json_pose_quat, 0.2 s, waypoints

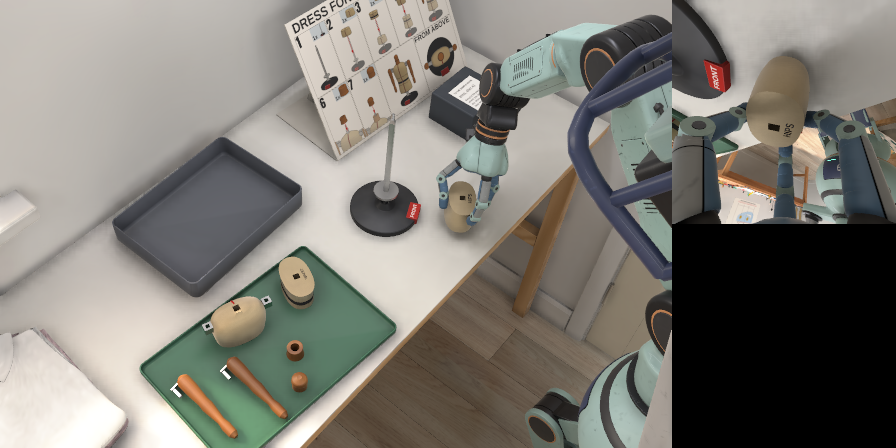R 411 -83 55, -13 38 -91, -94 -33 -1, 50, tips 0 -45 147, 23 17 147, -21 14 149. Base. Camera -63 792 1218, 42 -46 -78, -72 -69 1
{"arm": {"position": [0.411, -0.083, 0.055], "rotation": [0.124, -0.799, 0.564, 0.166], "gripper": 0.050, "thumb": [0.000, -0.045, 0.147], "index": [0.023, 0.017, 0.147], "middle": [-0.021, 0.014, 0.149]}, "base": [0.000, 0.000, 0.000]}

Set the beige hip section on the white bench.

{"arm": {"position": [0.411, -0.082, 0.045], "rotation": [0.113, -0.799, 0.566, 0.168], "gripper": 0.035, "thumb": [0.000, -0.029, 0.144], "index": [0.012, 0.000, 0.141], "middle": [-0.017, 0.011, 0.148]}}
